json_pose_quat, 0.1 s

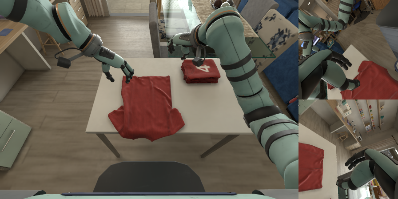R 514 -109 390, 33 -6 -94, 64 75 17, 37, tips 13 14 104, 18 64 105, 3 64 105. L 390 98 382, 1 -4 -100, 6 100 -4, 38, tips 13 -14 104, 18 -64 106, 3 -64 105. Base. Head 0 54. Camera 78 0 714, 57 0 -82, 0 -100 0
{"right": {"position": [0.514, -0.109, 0.390], "rotation": [0.166, 0.352, 0.921, 0.029], "gripper": 0.037, "thumb": [0.013, 0.014, 0.104], "index": [0.018, 0.064, 0.105], "middle": [0.003, 0.064, 0.105]}, "left": {"position": [0.390, 0.098, 0.382], "rotation": [0.005, 0.031, 0.999, -0.019], "gripper": 0.038, "thumb": [0.013, -0.014, 0.104], "index": [0.018, -0.064, 0.106], "middle": [0.003, -0.064, 0.105]}, "base": [0.000, 0.000, 0.000], "head": [-0.002, 0.941]}

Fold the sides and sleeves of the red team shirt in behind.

{"right": {"position": [0.530, -0.103, 0.404], "rotation": [0.170, 0.338, 0.926, 0.022], "thumb": [0.013, 0.015, 0.105], "index": [0.018, 0.065, 0.105]}, "left": {"position": [0.395, 0.087, 0.395], "rotation": [0.003, 0.063, 0.998, -0.008], "index": [0.018, -0.065, 0.105], "middle": [0.003, -0.065, 0.105]}}
